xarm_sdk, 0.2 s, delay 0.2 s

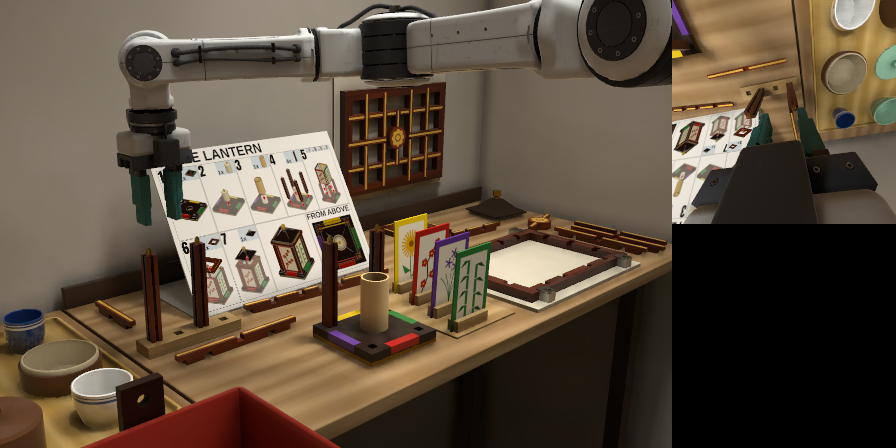R 932 -258 222, 0 0 -100, 65 76 0, 38. Base. Camera 529 757 511, 13 -95 -28, -99 -14 0
arm.set_servo_cartesian([932.3, -258.1, 221.8, 180.0, -0.3, 139.5])
arm.set_gripper_position(346)
base.move(0.0, 0.0, 0.0)

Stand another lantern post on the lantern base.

arm.set_servo_cartesian([950.8, -253.8, 207.8, 180.0, 0.4, 140.0])
